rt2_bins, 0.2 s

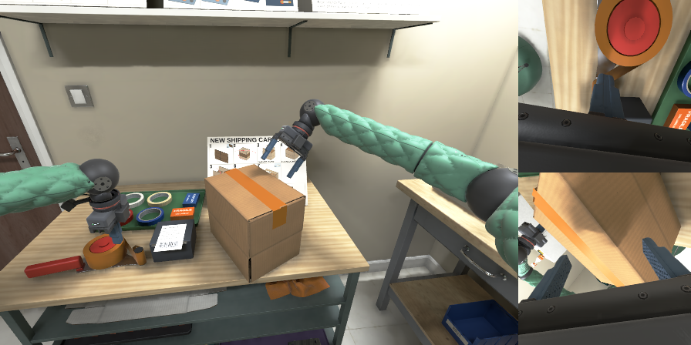R 862 -46 253, -39 55 -74, 5 -79 -61, 99. L 678 418 101, 6 7 -100, 100 2 6, 0. Base. Camera 156 4 572, 90 1 -44, 2 -100 0

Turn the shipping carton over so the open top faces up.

0 131 117 119 127 162 102 4 133 87 132 104 110 99 255 128 128 128
